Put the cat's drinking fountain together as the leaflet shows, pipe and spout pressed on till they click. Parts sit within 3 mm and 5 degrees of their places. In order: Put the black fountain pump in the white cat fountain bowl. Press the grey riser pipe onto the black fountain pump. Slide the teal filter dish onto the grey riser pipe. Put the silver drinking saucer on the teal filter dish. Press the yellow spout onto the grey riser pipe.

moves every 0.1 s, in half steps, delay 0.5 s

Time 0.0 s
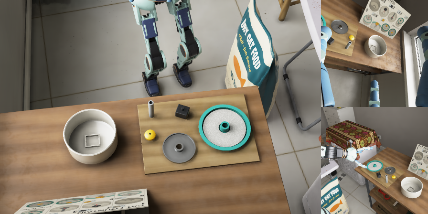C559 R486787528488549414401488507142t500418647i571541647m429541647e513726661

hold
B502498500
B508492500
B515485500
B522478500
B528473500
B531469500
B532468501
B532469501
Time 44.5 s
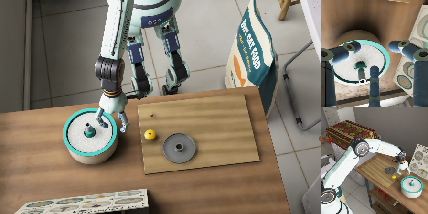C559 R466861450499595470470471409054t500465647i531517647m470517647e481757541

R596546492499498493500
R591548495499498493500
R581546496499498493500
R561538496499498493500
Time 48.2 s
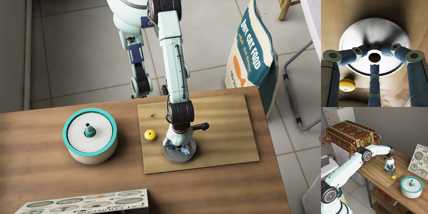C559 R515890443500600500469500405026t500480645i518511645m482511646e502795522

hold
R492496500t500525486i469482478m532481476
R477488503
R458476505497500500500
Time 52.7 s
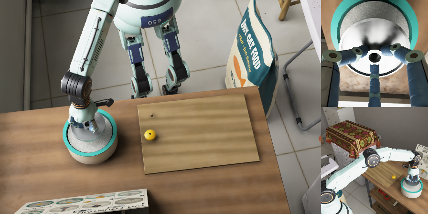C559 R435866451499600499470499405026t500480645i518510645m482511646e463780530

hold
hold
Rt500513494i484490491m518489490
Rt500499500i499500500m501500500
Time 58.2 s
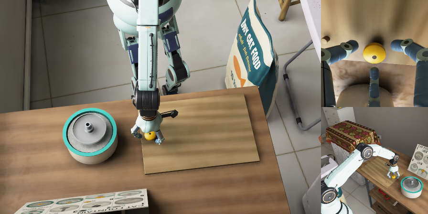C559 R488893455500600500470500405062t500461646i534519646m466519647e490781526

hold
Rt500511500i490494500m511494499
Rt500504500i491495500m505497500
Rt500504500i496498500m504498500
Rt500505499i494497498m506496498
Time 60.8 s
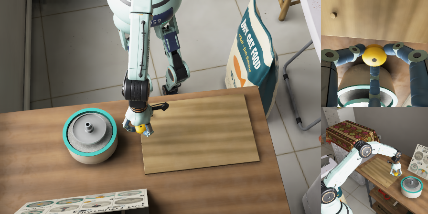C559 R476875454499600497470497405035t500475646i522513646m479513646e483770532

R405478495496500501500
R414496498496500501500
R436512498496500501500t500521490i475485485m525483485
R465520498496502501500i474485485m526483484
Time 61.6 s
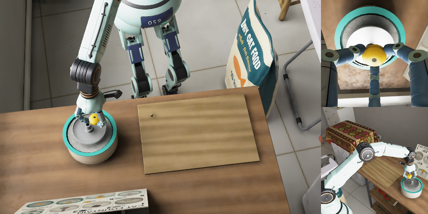C559 R438858453497599489470489405035t500475646i522513646m478513646e466768536

Rm529481481
R500504500t500525487i471482481m530481480
R500510500499500501500i470482480m530480479
R500508497t500526487i470481480m531480479
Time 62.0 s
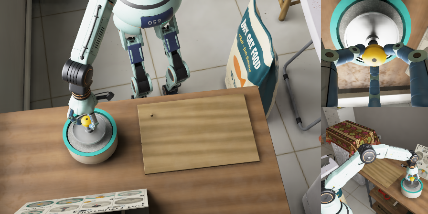C559 R434860452497599488469488406035t500475646i522513646m478513646e465768536

R499504496t500526486i469481479m531480478
R499504496504500499500t500527485i469481478m532479477
R499504496509500497500i468480478
R499506496510500496500
R499506499511498497500
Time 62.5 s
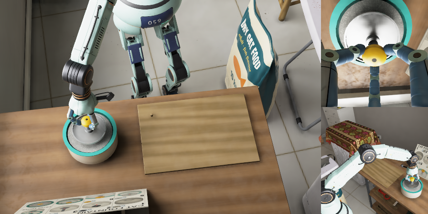C559 R434862452496599487469487406034t500475646i521513646m478513646e465769535

R499506499513498496500
R499506499513500496500
hold
hold
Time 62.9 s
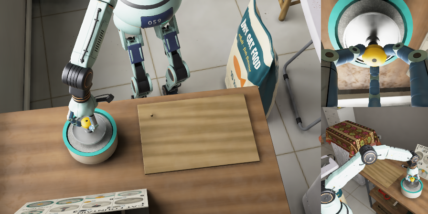C559 R434862451498600491469491405034t500475646i521513646m478513646e464773533

R501500501
hold
hold
R499506499501500499500
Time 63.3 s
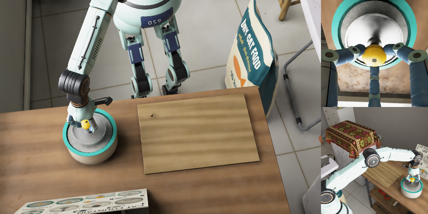C559 R434864451500600500470500405034t500475645i521513646m478513646e462780530

R499514499m533479476
R499516499
R500520500
R500526500
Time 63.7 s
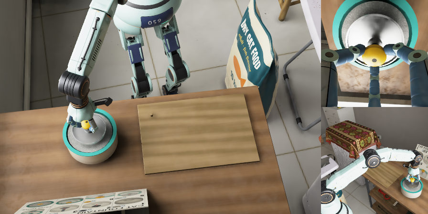C559 R434864452500600500470500405034t500475645i521513646m478513646e463780530

R500530500t500528486i467481477m533481477
R500530500
R499528501
R499518501
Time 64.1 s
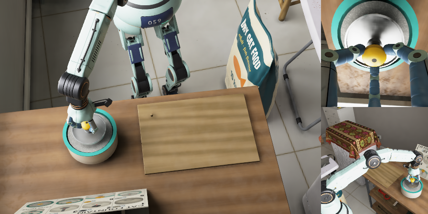C559 R434865451501600501470501405034t500475645i522513645m479512645e462781529

R500506500
R500500500
R500494500
hold
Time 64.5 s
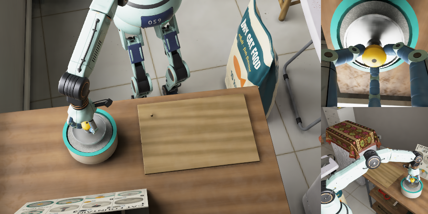C559 R434865451501600500470500405034t500475645i522513645m479513645e462781529

hold
R500502500
R500506500
hold
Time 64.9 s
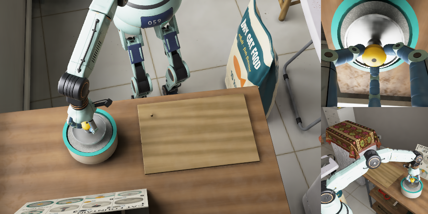C559 R434864451501600501470501405034t500474645i522512645m479512645e462781529

hold
hold
hold
Rt500515494i482490491m518489491
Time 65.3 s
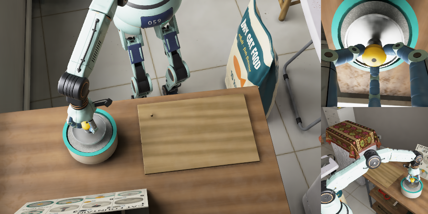C559 R434865451501600501470501405034t500474645i522512645m479512645e462781529

Rt500499500i499500500m501500500
Rt500498500i502501500m498501500
Rt500496500i503502500m497502500
Rt500490500i509505500m490505500
R500500500t500483501i515509501m484509501
Rt500488501i512507501m488507501
Rm493504501
Ri502501500
hold
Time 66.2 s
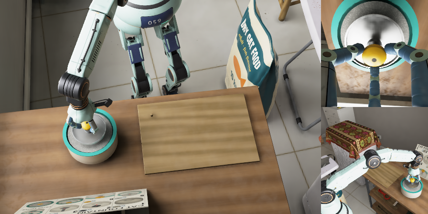C559 R434865451501600501470501405041t500471646i525514646m476514645e462781529

R500492500
R500476500499500501500
R500456503497500503500
R503444511494500503500
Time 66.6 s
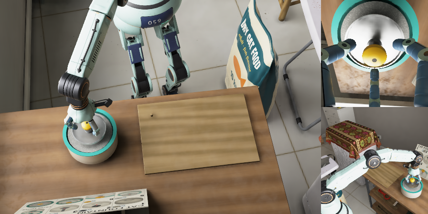C559 R434865451501600501470501405070t500457647i537522647m463522647e462781529

R505442520486500506500
R510450530474500508500
R512458538467500510500
R514462543466500511500
R514464543466500511500
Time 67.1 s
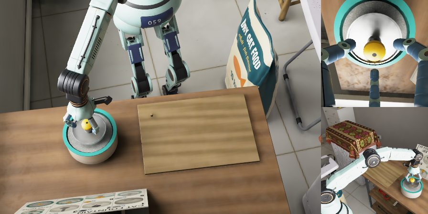C559 R434858452500600499470499405070t500457647i537522647m463522647e464774532

R515464544466500511500
R514470540470500510500
R510478530477500508500
R504486518486502506500
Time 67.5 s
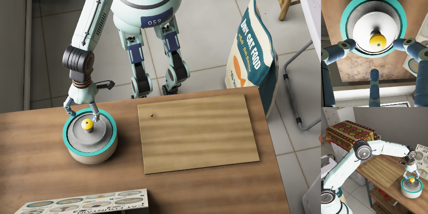C559 R436847458494598479470478407070t500457647i537522647m463522647e471752548

R501494507
R500500500500500500500
hold
hold
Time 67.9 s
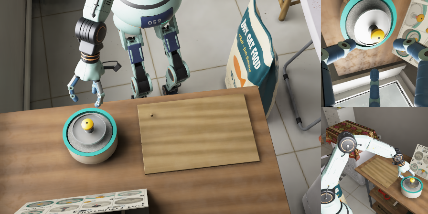C559 R439840467486589456473454415070t500457647i537522647m463522647e477739563

hold
hold
hold
hold
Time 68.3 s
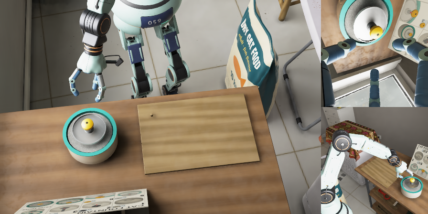C559 R439839468484586452474450418070t500457647i537522647m463522647e478738565

hold
hold
hold
hold
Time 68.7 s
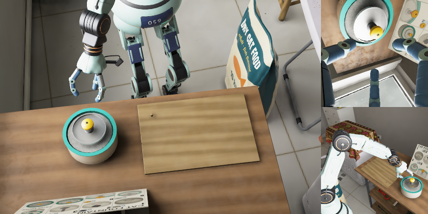C559 R439839468484587452474450418070t500457647i537522647m463522647e478738565

hold
hold
hold
hold
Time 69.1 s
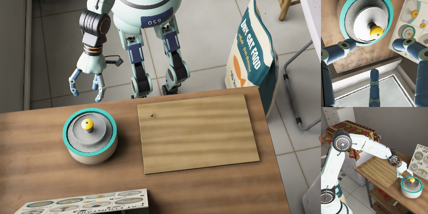C559 R439839468485587452474450418070t500457647i537522647m463522647e478738565

done
